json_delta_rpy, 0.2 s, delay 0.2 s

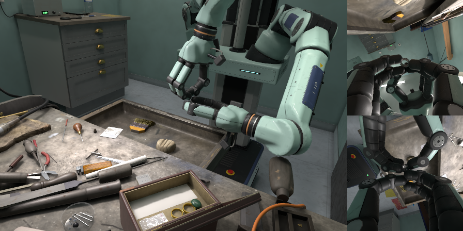R 693 69 175, 8 -17 -98, 93 -34 13, 0, tips 0 -7 158, 15 6 159, -15 7 160. L 700 89 158, -13 -99 -1, 94 -13 31, 10, tips 0 19 159, 15 -15 160, -15 -12 161. Camera 1310 371 453, -78 -43 -45, -51 86 6

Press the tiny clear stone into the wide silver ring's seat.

{"right": {"position": {"x": -0.1, "y": 1.1, "z": -1.0}}, "left": {"grip": 0.00}}
